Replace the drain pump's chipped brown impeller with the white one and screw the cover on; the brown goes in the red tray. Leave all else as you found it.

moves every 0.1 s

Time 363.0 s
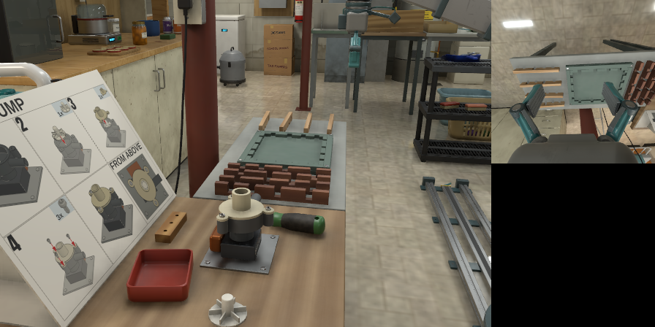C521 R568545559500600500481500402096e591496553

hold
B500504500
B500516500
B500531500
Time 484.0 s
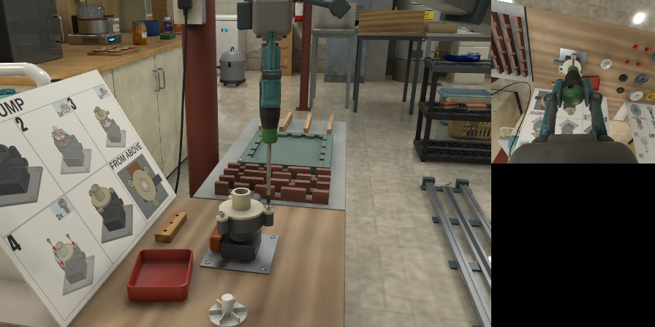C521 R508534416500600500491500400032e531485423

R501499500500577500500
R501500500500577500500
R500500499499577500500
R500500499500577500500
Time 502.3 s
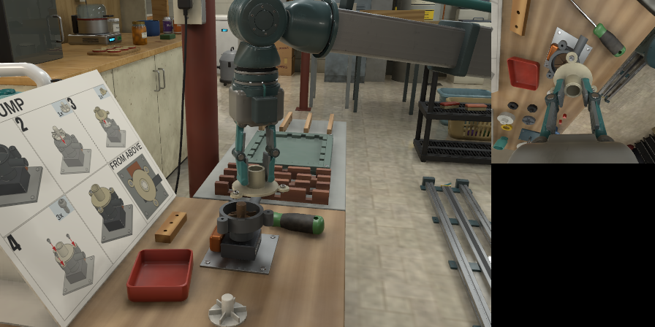C521 R505565416500600500594500533029e529512422

R551519485
R547530486
R539536488
R526537492
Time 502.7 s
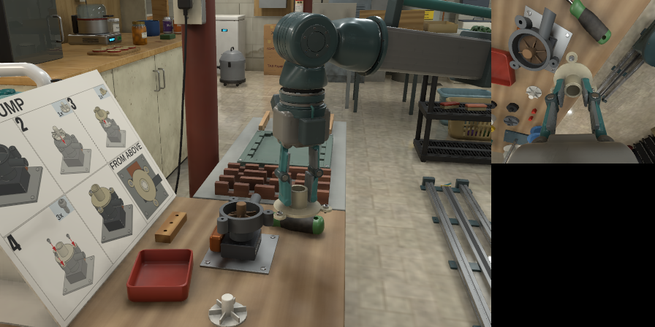C521 R521573411500600500594500533029e544519419

R515536496
R507529498
R503522499
R501512499
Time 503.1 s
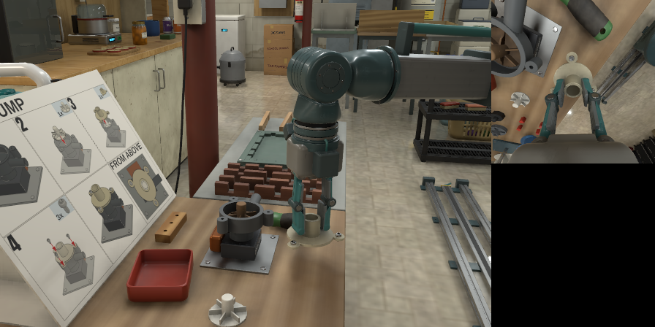C521 R525584410500600500594500533029e548529418

hold
hold
hold
R500503500
R500506500
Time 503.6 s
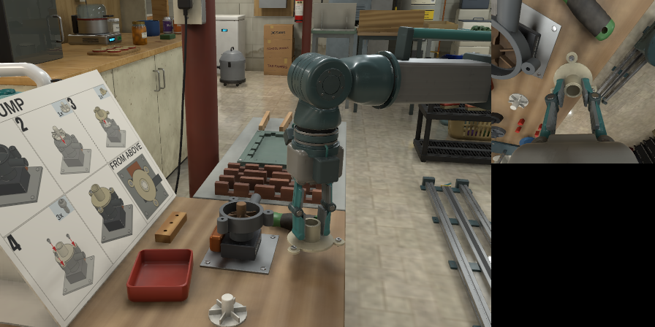C521 R525585410500600500594500533029e548530418

R500512500
R500515500
R500517500
R500517500
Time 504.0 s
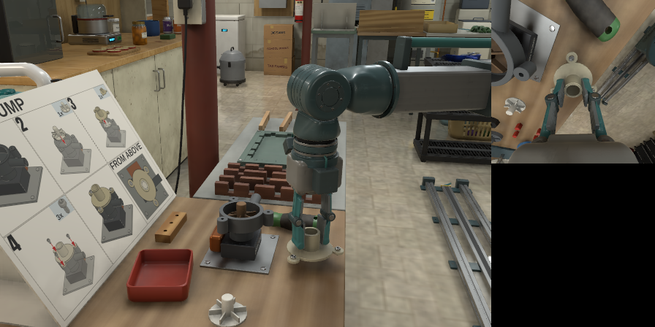C521 R525590410500600500594500533029e548534418

R500514500
R500511500
R500506500
R500504500
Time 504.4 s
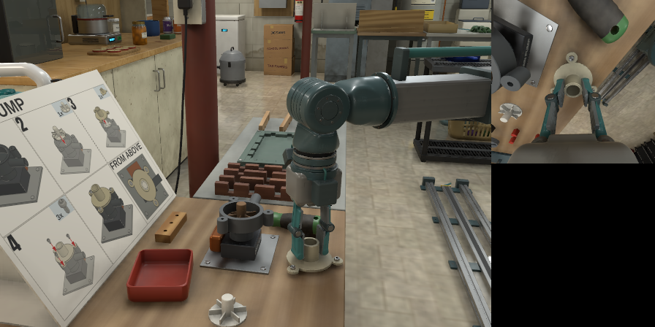C521 R525594410500600500594500533029e548538418

hold
R500501500500500500519
hold
hold
hold
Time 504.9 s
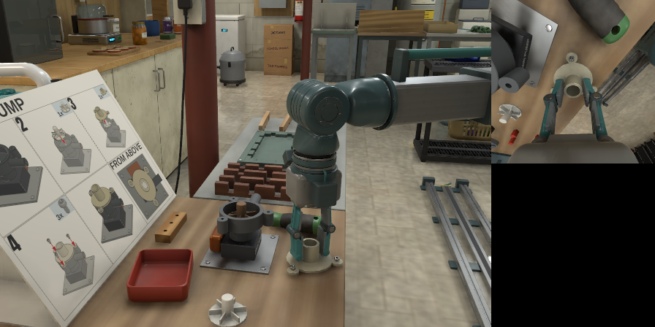C521 R525595410500600500594500533037e548538418

hold
hold
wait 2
R500496500
R500491500
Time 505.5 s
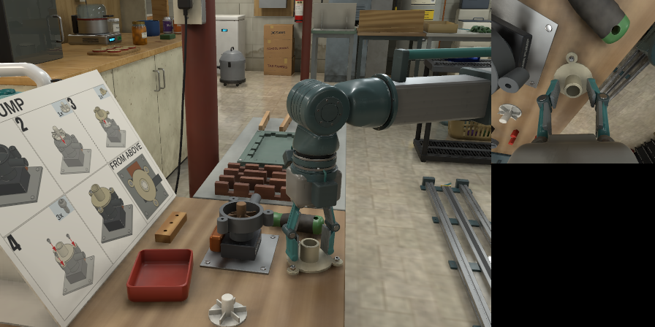C521 R525594410500600500594500533048e548538418

R500482500
R499474501500500500479
R494467502
R486463504
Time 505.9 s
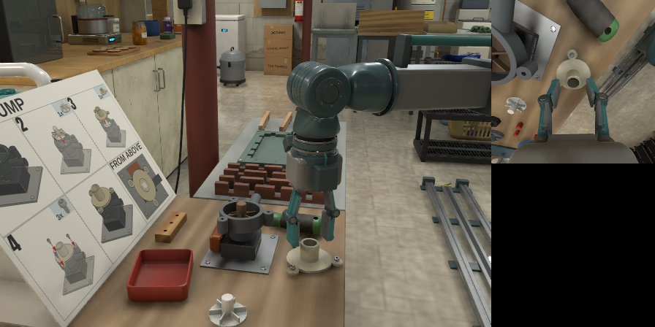C521 R524587410500600500594500533042e548531419

R476461507
R466462510
R458467513
R454475514
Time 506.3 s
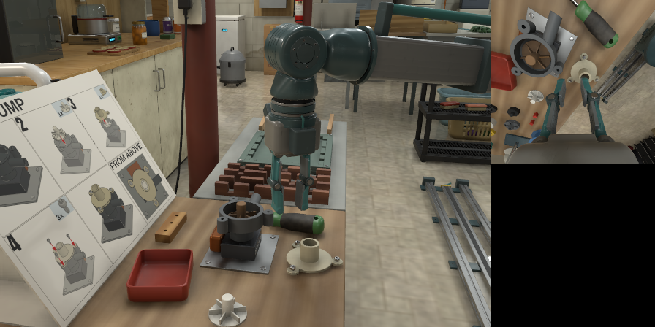C521 R514574413500600500594500533027e538520420

R455485514
R460493512
R469498510
R479501506
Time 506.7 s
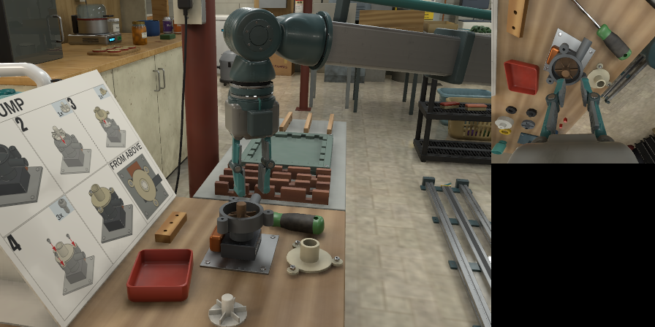C521 R500570417500600500594500533027e524516424

R489502503
hold
hold
hold
R500502500
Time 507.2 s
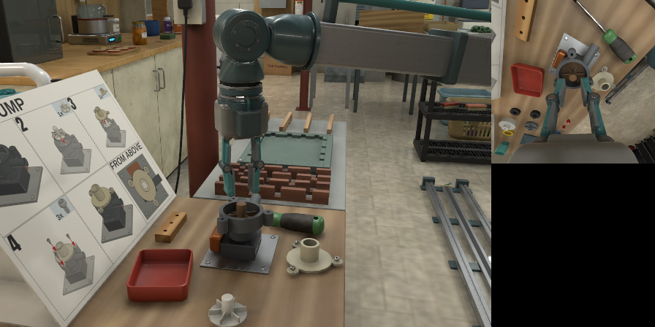C521 R498571418500600500594500533027e521517424

R500505500
R500509500
R500512500
R500514500
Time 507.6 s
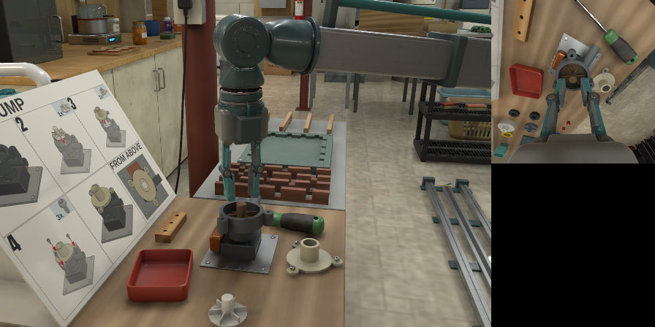C521 R498573418500600500594500533027e522519424

R500515500
R500513500
R500511500
R500507500
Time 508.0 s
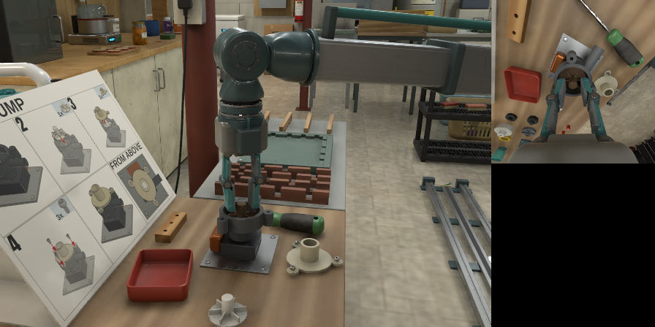C521 R498578418500600500594500533027e522523424

R500505500
hold
R500501500500500500473
hold
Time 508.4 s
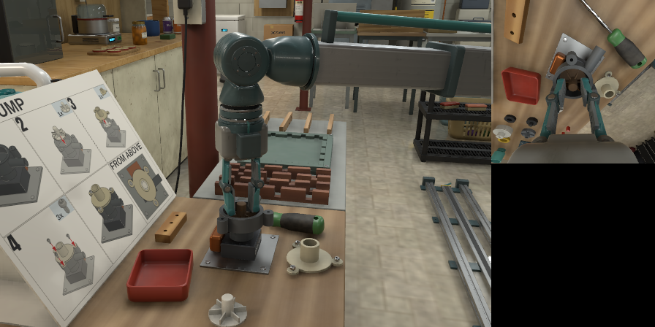C521 R498579418500600500594500533027e522524424

hold
hold
hold
hold
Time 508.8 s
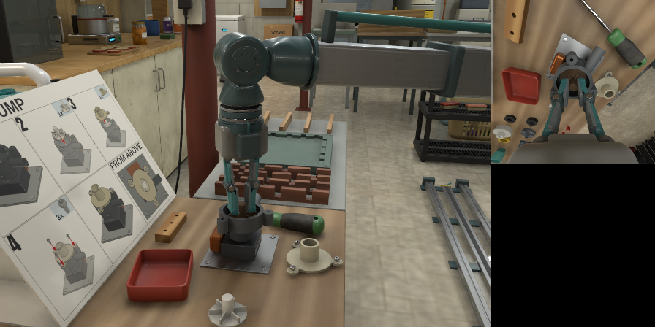C521 R498579418500600500594500533015e522524424

hold
hold
R500498500
R500494500
R500487500
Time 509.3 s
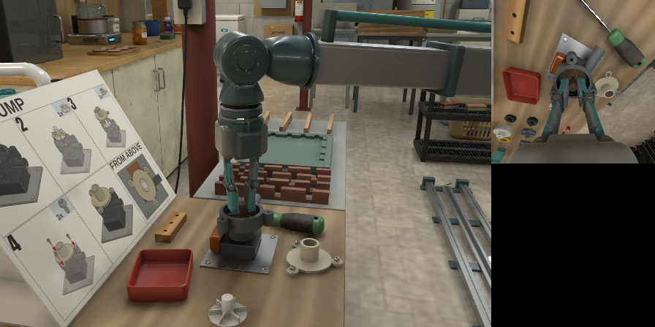C521 R498579418500600500594500533014e522523424

R499481500
R495475496
R489473492
R479478485
